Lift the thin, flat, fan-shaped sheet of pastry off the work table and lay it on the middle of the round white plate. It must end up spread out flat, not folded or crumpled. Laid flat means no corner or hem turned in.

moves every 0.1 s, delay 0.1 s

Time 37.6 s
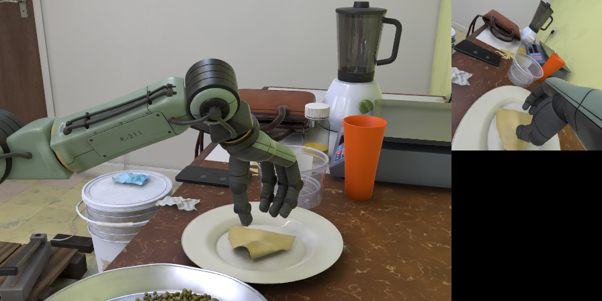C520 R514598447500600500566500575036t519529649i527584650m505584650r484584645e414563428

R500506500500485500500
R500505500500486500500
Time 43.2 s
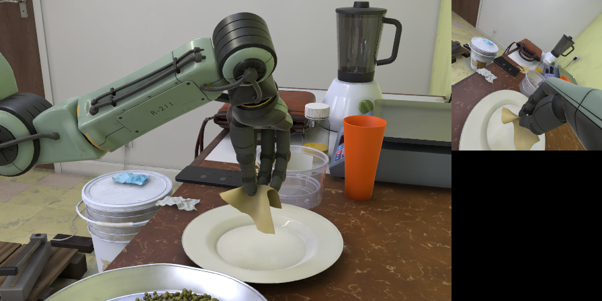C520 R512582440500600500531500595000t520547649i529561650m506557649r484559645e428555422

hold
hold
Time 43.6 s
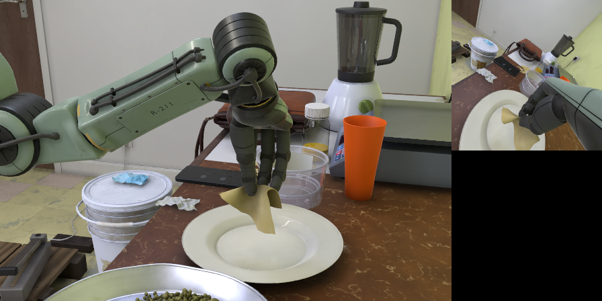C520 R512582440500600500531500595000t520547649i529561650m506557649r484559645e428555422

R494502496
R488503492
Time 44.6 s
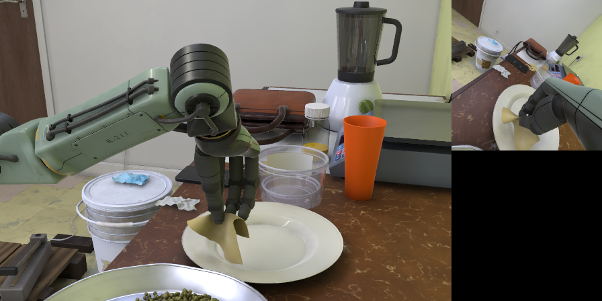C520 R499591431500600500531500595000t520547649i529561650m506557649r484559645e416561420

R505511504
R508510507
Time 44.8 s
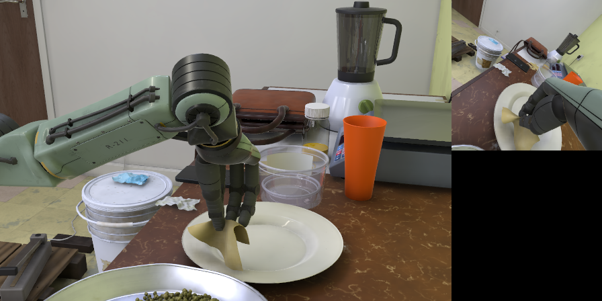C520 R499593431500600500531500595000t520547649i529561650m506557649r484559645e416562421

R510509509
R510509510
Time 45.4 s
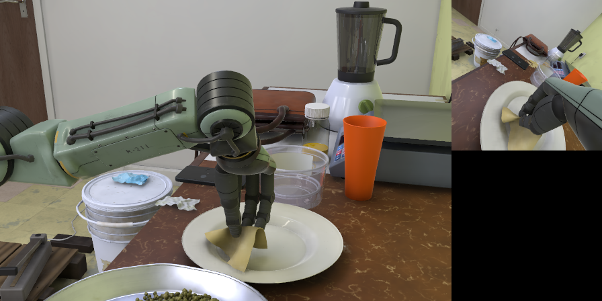C520 R506600438499600500531500595000t520547649i529561650m506557649r484559645e419560422

R511506511
R511505510
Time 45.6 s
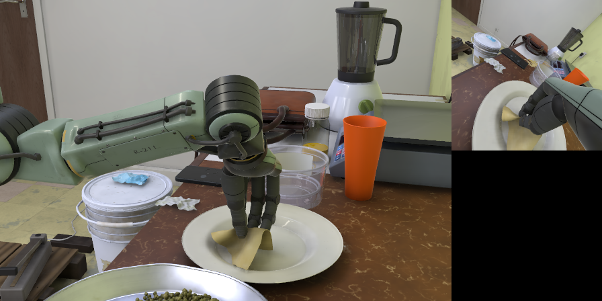C520 R509601440499600500531500595000t520547649i529561650m506557649r484559645e421559423

R511504510
R511504510
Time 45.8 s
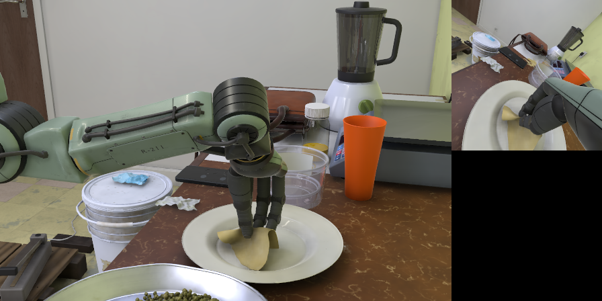C520 R511602442499600500531500595000t520547649i529561650m506557649r484559645e423559424

R509503509
R507502508
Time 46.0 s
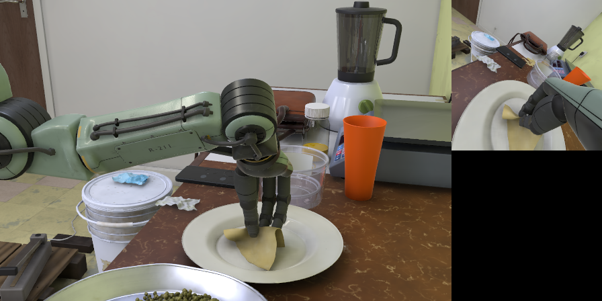C520 R514603444499600500531500595000t520547649i529561650m506557649r484559645e425558424

R504500505
hold
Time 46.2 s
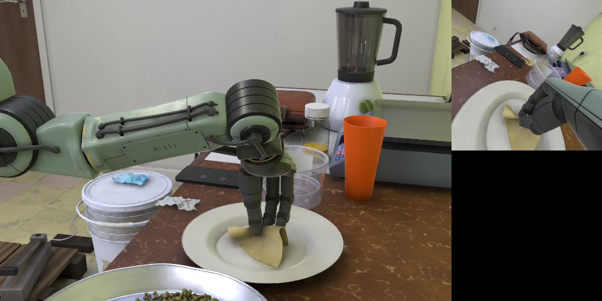C520 R515604446500600500531500595000t520547649i529561650m506557649r484559645e426557425

R500500500
hold
hold
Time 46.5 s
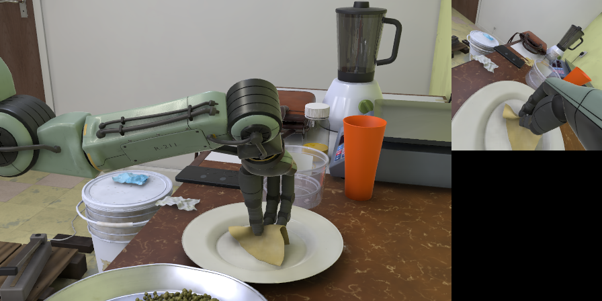C520 R515604446500600500531500595000t520547649i529561650m506557649r484559645e426557425

R500502500
R500505500
R500506499
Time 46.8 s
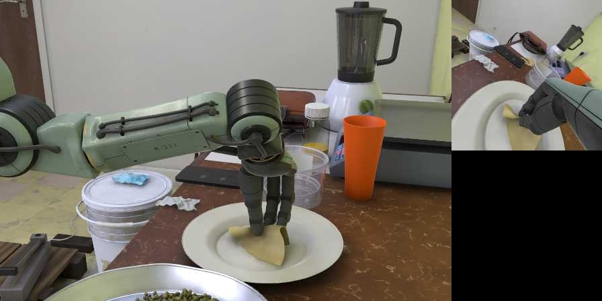C520 R515604446500600500531500595000t520547649i529561650m506557649r484559645e426557425

R499505499
R498504498
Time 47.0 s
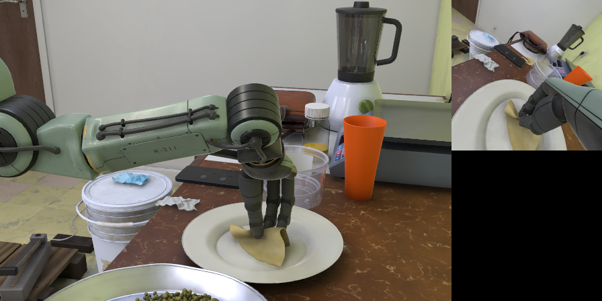C520 R515605446500600500531500595000t520547649i529561650m506557649r484559645e426557425

R496504496
R496503495
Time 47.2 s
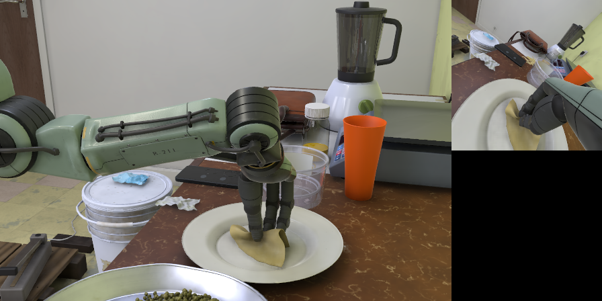C520 R515606446500600500531500595000t520547649i529561650m506557649r484559645e426557425

R496502496
R495502496
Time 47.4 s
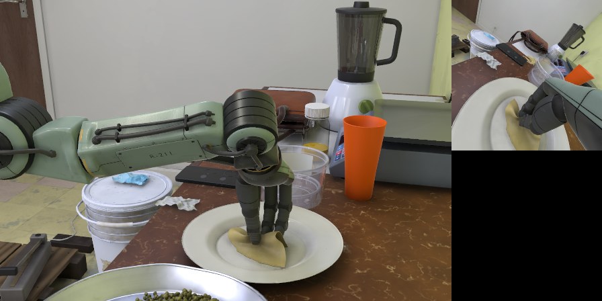C520 R514607445500600500531500595000t520547649i529561650m506557649r484559645e425558425

R496501496
R498501498
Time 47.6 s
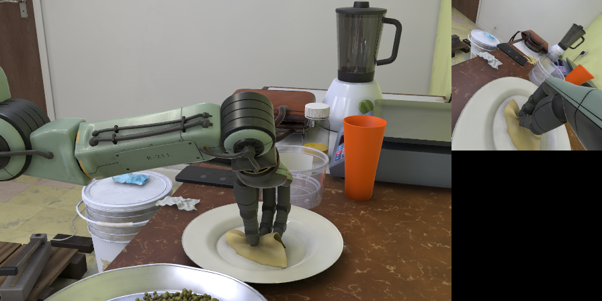C520 R513607444500600500531500595000t520547649i529561650m506557649r484559645e424558424

hold
R500500500
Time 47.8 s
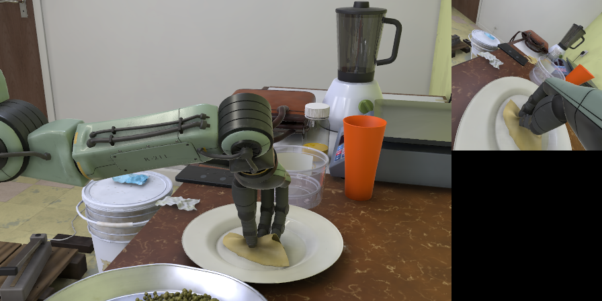C520 R513608443500600500531500595000t520547649i529561650m506557649r484559645e423558424

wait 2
Rt504534484i497479490
Rt502523490i498489495m500500497r500506501
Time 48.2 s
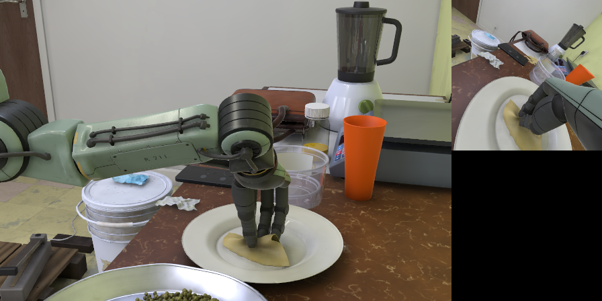C520 R513608443500600500531500595000t520547649i529561650m506557649r484559645e423558424

Rt501500497i499508499m499515500r500512501
Rt500482500i499518500m500521501r500526502
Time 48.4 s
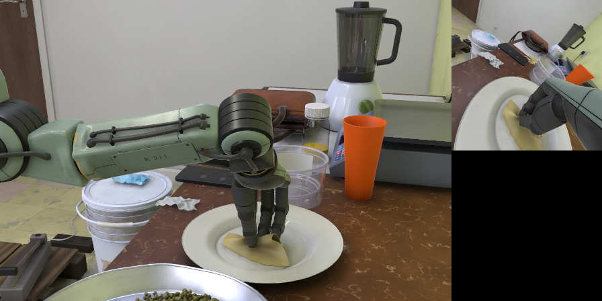C520 R513608443500600500531500595000t520548648i528563651m506560649r484562646e423558424

Rt500478501i499520499m500517500r500520500
Ri500516500m500514501
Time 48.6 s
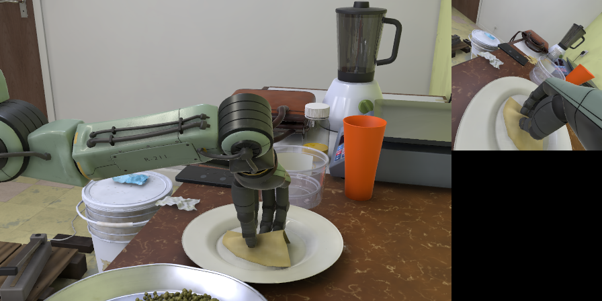C520 R513608443500600500531500595016t520539648i527574650m505575650r484578647e423558424

Rt500494501i500506500m500507501
Rt500499500r500500499
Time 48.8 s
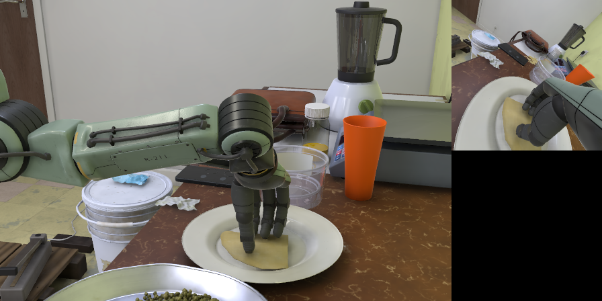C520 R513608443500600500531500595036t519528649i527584650m505582650r484584646e423558424

Rt500501500m500501500
hold
R500499500t500499500i500501500r500501500
R500494500t500496500i500504500m500504500r500505500
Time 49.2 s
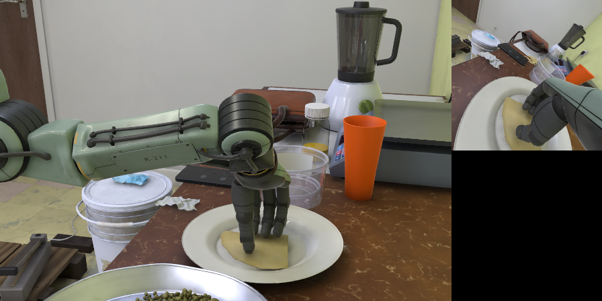C520 R513608443500600500531500595037t520528649i527584650m505584650r484584645e423558424

R500488500t500492500i500507500m500508500r500508500
R500480500t500490500i500510500m500510500r500510500
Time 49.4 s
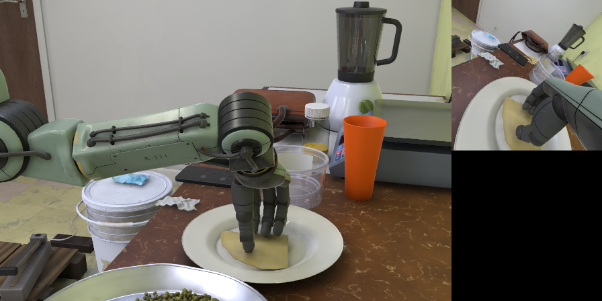C520 R513607443500600500531500595039t519527649i527585650m505585650r484586645e423558424

R499473500t500489500i500511500m500511500r500511500
R500466500t500489500i500511500m500511500r500511500
